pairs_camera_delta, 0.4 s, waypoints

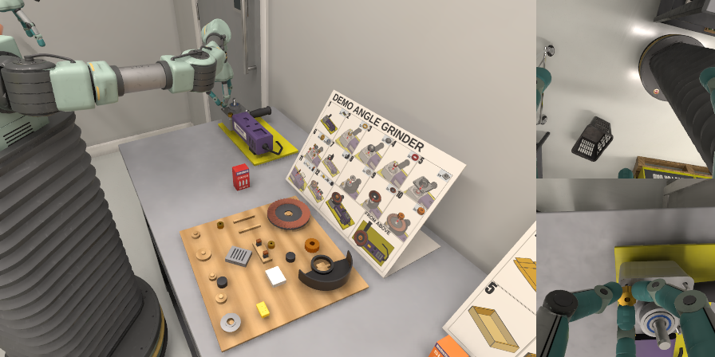R -167 -279 1272, 0 79 61, 100 3 -4, 12, tips 0 -12 146, 13 8 146, -13 8 146. L -786 -441 1109, 0 79 61, 95 19 -25, 142, tips 0 82 147, 71 -41 147, -71 -41 147. Base. Camera 663, 0 -79 -61

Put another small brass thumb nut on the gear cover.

R: position x=+1 y=+6 z=+4 grip=-12 thumb thumb_x=+0 thumb_y=+7 thumb_z=-3 index index_x=-10 index_y=-5 index_z=-5 middle middle_x=+12 middle_y=-5 middle_z=-6 | L: position x=+0 y=+0 z=+0 rotation rx=+0.1 ry=+0.1 rz=+0.0 | base forward=+0 left=+0 turn_left=+0.0
